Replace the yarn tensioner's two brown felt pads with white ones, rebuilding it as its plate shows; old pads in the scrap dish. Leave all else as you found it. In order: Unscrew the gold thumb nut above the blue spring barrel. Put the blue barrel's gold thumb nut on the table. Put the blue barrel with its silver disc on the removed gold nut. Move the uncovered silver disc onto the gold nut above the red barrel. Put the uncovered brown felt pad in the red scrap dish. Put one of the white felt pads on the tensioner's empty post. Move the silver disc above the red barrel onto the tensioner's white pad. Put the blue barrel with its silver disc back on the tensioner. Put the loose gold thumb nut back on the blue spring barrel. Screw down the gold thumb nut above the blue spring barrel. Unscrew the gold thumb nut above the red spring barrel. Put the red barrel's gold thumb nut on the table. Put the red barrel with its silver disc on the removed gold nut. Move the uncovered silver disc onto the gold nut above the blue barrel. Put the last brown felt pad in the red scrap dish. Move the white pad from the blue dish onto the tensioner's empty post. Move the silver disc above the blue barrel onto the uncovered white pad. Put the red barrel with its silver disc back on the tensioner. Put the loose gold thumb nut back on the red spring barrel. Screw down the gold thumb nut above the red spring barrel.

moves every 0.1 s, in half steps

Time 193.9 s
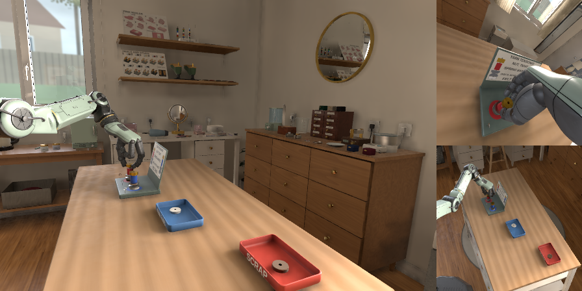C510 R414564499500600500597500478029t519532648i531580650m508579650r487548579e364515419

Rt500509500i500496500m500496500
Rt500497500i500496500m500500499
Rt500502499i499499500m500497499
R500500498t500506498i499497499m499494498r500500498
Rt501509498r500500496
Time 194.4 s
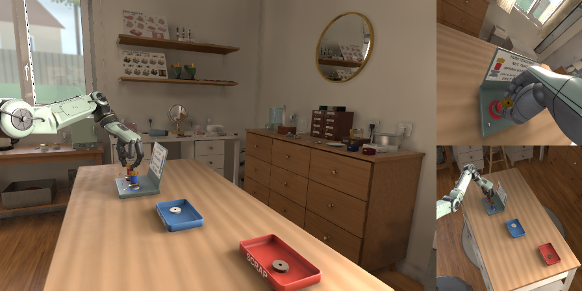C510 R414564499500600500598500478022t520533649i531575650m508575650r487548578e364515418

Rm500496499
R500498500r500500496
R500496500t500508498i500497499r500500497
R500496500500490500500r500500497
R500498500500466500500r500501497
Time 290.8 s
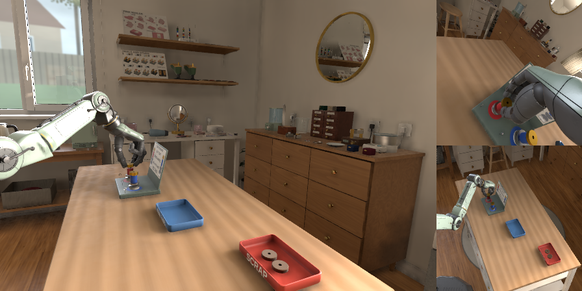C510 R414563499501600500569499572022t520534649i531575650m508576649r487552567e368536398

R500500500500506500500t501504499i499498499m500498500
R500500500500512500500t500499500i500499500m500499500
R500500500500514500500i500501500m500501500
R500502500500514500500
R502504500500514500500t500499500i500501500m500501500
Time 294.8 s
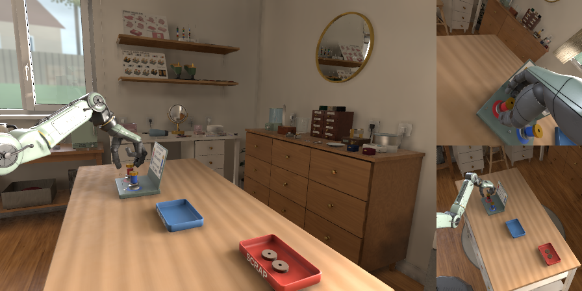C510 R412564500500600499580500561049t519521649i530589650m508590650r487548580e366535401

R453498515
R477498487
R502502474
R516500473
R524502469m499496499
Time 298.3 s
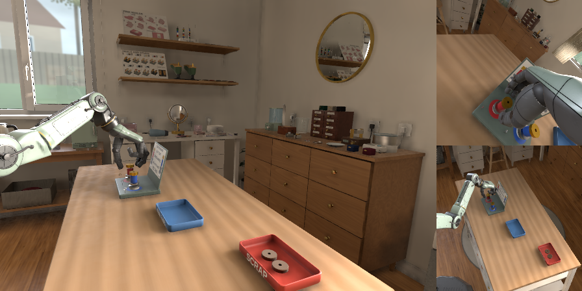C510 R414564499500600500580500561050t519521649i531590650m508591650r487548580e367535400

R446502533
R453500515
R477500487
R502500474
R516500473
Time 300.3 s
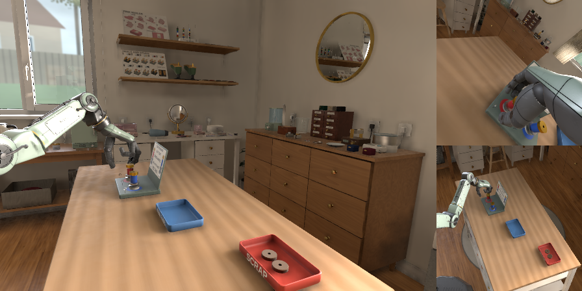C510 R405564501500600500579500561051t519521649i531591650m509593650r487548580e363535401

R516500473
R522502469
R524502467m498492499
R522502465m498489498
R518502467m498488498
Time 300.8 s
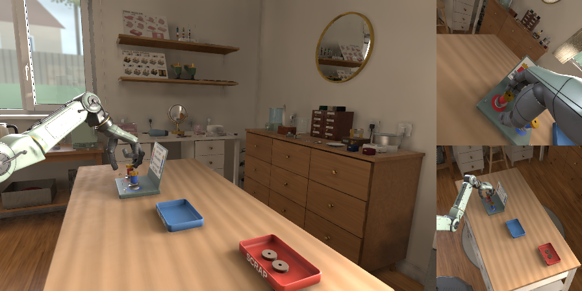C510 R411564495500600501579499561055t519521649i532598650m508592650r487548580e365539396

R518502467i498493500m499490498
R520502469i498489499m500498500
R523502483i498488499m501503501
R524500503i499490499
R506498536i500498500m501503501
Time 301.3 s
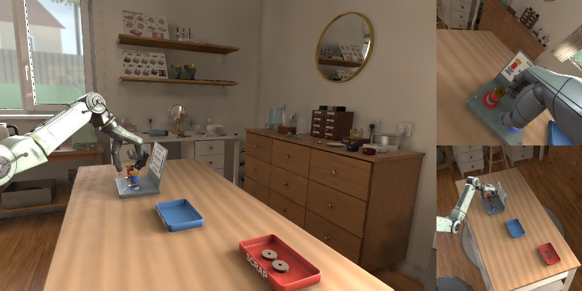C510 R417565492500600500580500561048t519521649i530587649m508589650r487548580e367540394

R480500561i501502500
R456500562i501504501m500501500
R443500545
R455498513
R477498487
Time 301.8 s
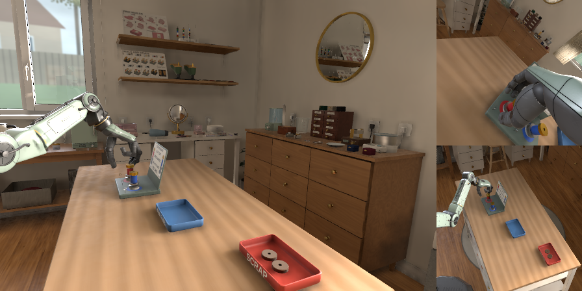C510 R406565502500600500580500561050t519521649i531591650m508591650r487548580e363534402

R502500474
R516500473
R524502469
R524502467m498492499
R520502465m498489498
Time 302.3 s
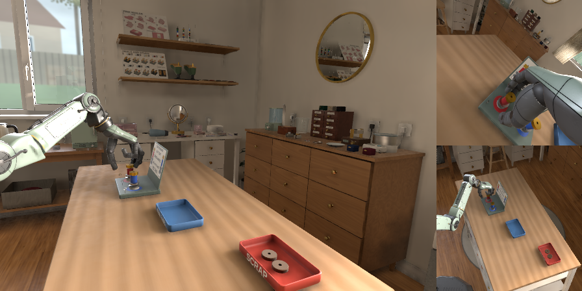C510 R410564496500600501579499561055t519521649i532594651m508597651r487548580e364538397

R518502467m498488497
R518502467i498494499m499490498
R520502469i497490499m500498500
R523502483i497488498m501503501
R524500503i499489498m501504501
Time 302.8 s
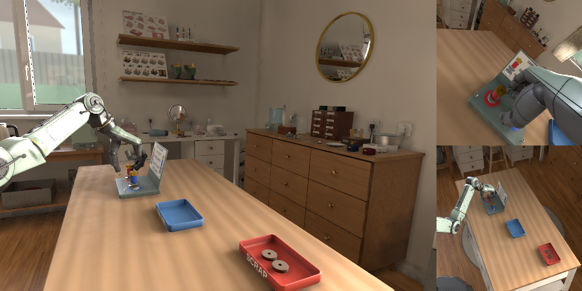C510 R416565490500600500580500561048t519521649i530588649m508588649r487548580e366541393

R506498536i500498500m501503501
R480500561i501503501
R456500562m500501500
R443498545
R455498513
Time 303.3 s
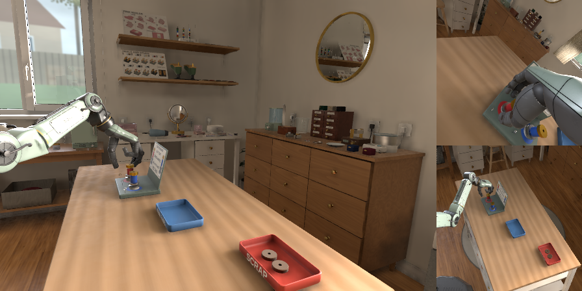C510 R407565503500600500579500561050t519521649i531590650m508591650r487548580e364534402

R477500487
R502502474
R516500473
R524502469
R524502467m498492499
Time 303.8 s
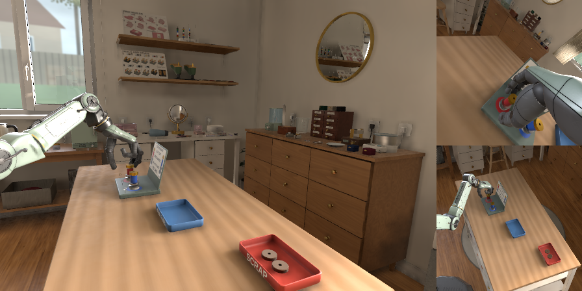C510 R409565498500600500579499561054t519521649i531590650m509599651r487548580e364537398

R520502465m498489498
R518500467m498488498
R518502467m499490498
R520502469i498490499m500498499
R523500481i498488499m501503501
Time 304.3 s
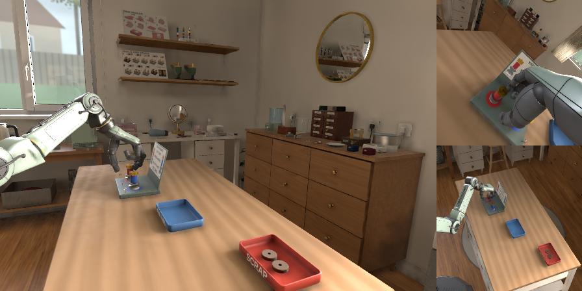C510 R414565490500600500580500561049t519521649i531593650m507587649r487548580e366541394

R524500503i498489499m501504501
R506500538i500497500m501503501
R486500559i500502500
R484498541i501504500m500501500
R493498512
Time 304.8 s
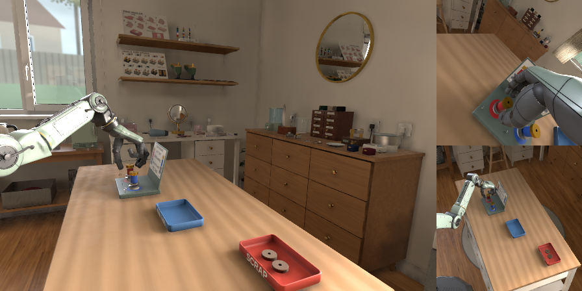C510 R414565499500600499580500561049t519521649i531590649m508590650r487548580e367535400

hold
hold
R473502518
R446502535
R451500517
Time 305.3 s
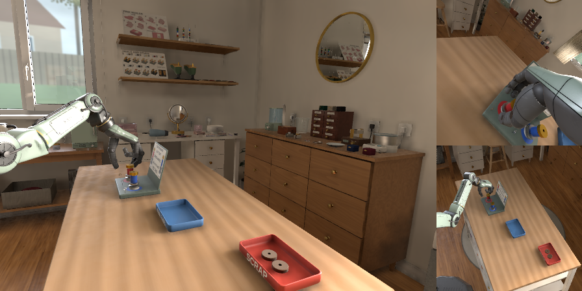C510 R408565503500600500580500561050t519521649i531590649m508591650r487548580e364534402

R477498489
R502500474
R518498473
R524502469
R522502467m498492499
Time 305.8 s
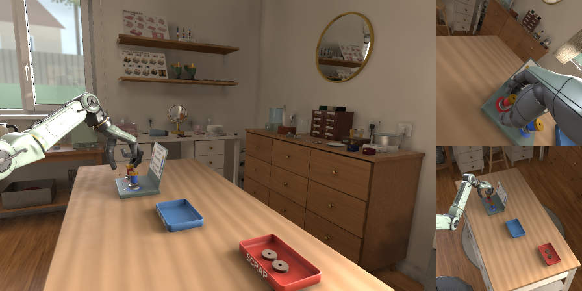C510 R408565498500600501579499561054t519521649i531590649m510599651r487548580e364537398

R520500467m498489498
R518500469m498488498
R516502471i498494500m499490498
R515502477i497490500m500497499
R521502491i498488500m501503501
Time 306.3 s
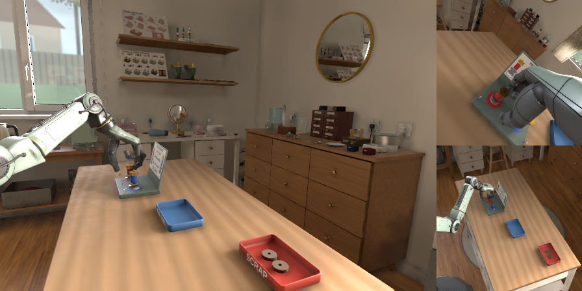C510 R414565491500600500580500561050t519521649i531595650m507586649r487548580e366540394

R525500512i498489499
R510500535i499492499
R491500546500496500500i500501500m500502500
R488500531500470498500i501504501m500501500
R495500510500442500500
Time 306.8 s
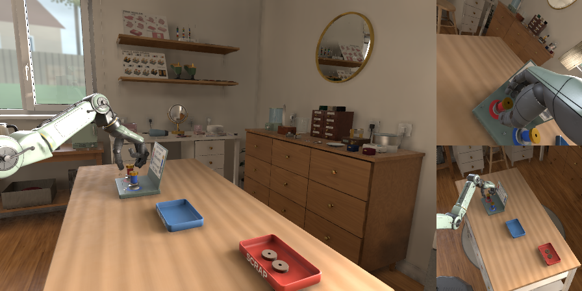C510 R414565499500600499573500568049t519521649i530588650m508591650r487548580e368536399

R500500498502432500500
R502498496502430500500
R502500498502428502500
R502500500502428502500
R502500500500428500500
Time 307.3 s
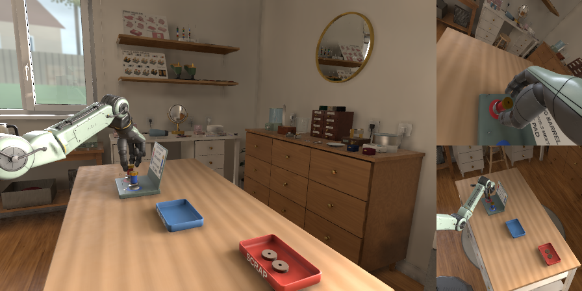C510 R414566499501600499509500600050t519521649i530590650m508591650r487548580e377535396

R502498498500428500500
R500498498500430502500
R500498500500430502500
R502498500502434502500
R502498498502446502500
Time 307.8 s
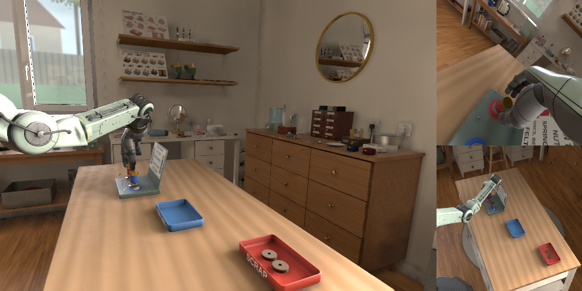C510 R414565499501600500451501587050t519521649i530590650m508591650r487548580e388522404

R502498498500458502500
R500498498500464500500
R500498500500464500500
R500500500500466500500
R500498500500480500500
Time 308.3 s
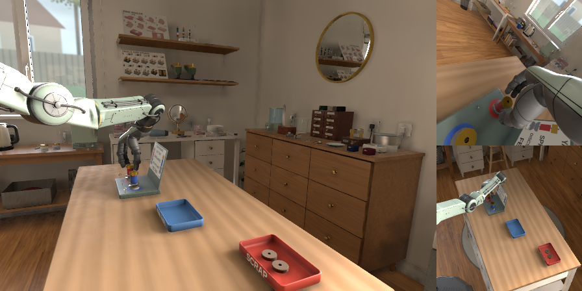C510 R415565499501600500423500563050t519521649i530590650m508591650r487548580e395506412

hold
hold
R500500500500500500500t500502500i500497500m500498500
Rt500506500i500493500m500495500
Rt500509500i500490500m500492500
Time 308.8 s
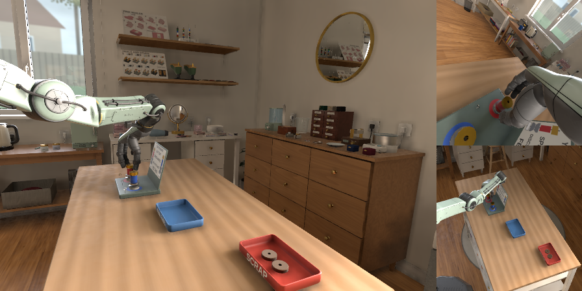C510 R415565499500600500421500561042t519525649i530585650m508587650r487548580e395503412

Rt500511500i500489500m500490500
Rt500511500i500489500m500489500
Rt500510500m500489500
Rt500499500i500498499m500495500
Rt500501499i500495498m500499499
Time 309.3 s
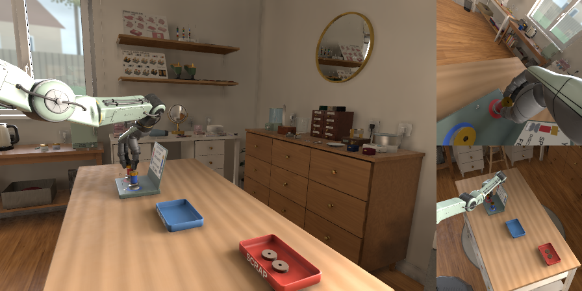C510 R415565499500600500421500561023t519534649i531576651m508575651r487548580e395504412

Rt501507498i499493498m500498498r500500499
Rt501514497i499490498m500495498r500500496
Rt502517496i498489498m500494498
Ri498490497r500500496
Ri498489497m499493498r500500497
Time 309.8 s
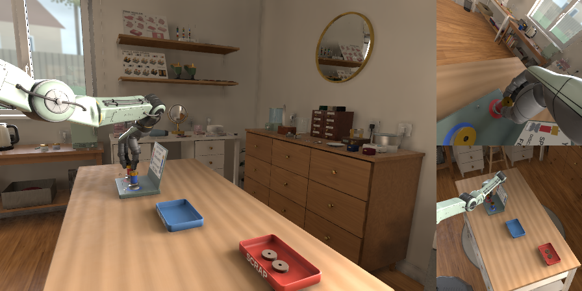C510 R415565499500600500421500561021t519535649i531575651m508575650r487548575e395504412

Rr500500497
Rr500501497
R500500500500502500500m500494497r500501497
R500500500500516500500
R500500500500530500500r500501497
